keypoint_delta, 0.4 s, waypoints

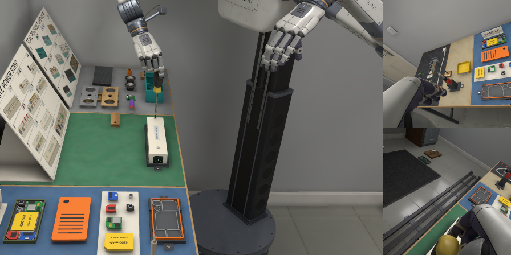R -52 620 1454, 26 96 11, 42 -1 -91, 14, tips 15 26 124, 15 67 125, 6 45 63, -10 43 56, -22 41 51. L 255 380 1036, 0 100 0, 78 0 62, 96, tips 15 12 123, 21 -106 124, 4 -106 125, -13 -107 122, -28 -104 102. Base. Camera 846, 5 49 87, 100 -10 0

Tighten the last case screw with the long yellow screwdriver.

R498502516520500459489500479t502525492i504477492m500500501r500499501l501500501 L500500500 B500501500
